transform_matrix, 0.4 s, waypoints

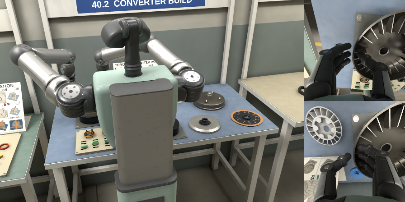R 564 99 81, 0 0 -100, 0 100 0, 16, tips 0 -17 144, 23 17 146, 0 17 146, -23 17 146. L 564 290 82, 0 1 -100, 0 -100 -1, 16, tips 0 17 144, 23 -16 146, 0 -17 146, -23 -17 146. Base. Camera -878 135 827, 87 -19 -47, -22 -97 -2
right matrix: -1.000 0.000 -0.002 0.564 0.000 1.000 -0.002 0.099 0.002 -0.002 -1.000 0.081; gripper: 0.016; thumb: 0.000 -0.017 0.144; index: 0.023 0.017 0.146; middle: 0.000 0.017 0.146; ring: -0.023 0.017 0.146
left matrix: 1.000 0.000 -0.002 0.564 0.000 -1.000 0.008 0.290 -0.002 -0.008 -1.000 0.082; gripper: 0.016; thumb: 0.000 0.017 0.144; index: 0.023 -0.016 0.146; middle: 0.000 -0.017 0.146; ring: -0.023 -0.017 0.146
base: 0.000 0.000 0.000

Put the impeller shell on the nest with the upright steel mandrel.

right matrix: -1.000 0.000 -0.001 0.564 0.000 1.000 -0.001 0.098 0.001 -0.001 -1.000 0.081; gripper: 0.000; thumb: 0.000 0.010 0.131; index: 0.023 0.000 0.141; middle: 0.000 0.001 0.141; ring: -0.023 0.001 0.140
left matrix: 1.000 0.001 -0.002 0.564 0.001 -1.000 0.009 0.291 -0.002 -0.009 -1.000 0.082; gripper: 0.008; thumb: 0.000 0.013 0.145; index: 0.023 -0.012 0.147; middle: 0.000 -0.012 0.147; ring: -0.023 -0.012 0.147
